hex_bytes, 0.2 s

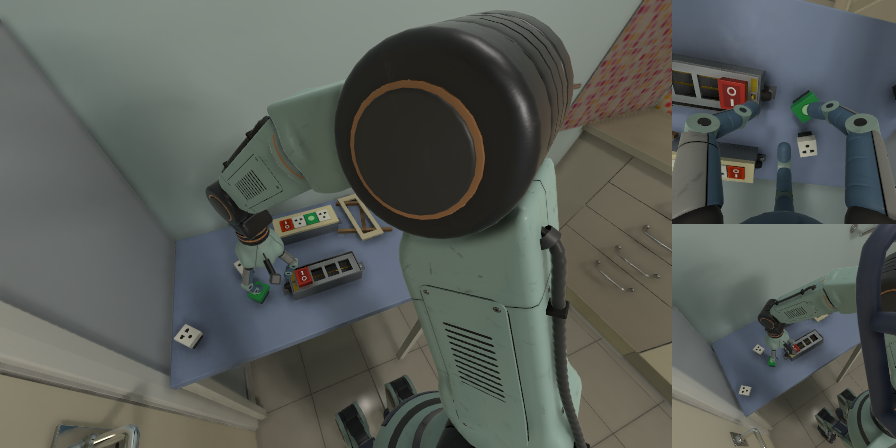R -155 537 312, 0 100 0, -100 0 -1, 61, tips 0 -40 147, 33 19 146, -33 19 146. Base. Camera 630, 0 75 66, 100 0 0

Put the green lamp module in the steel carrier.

85E94E840801802B1191C800800800800800800800800800800800800
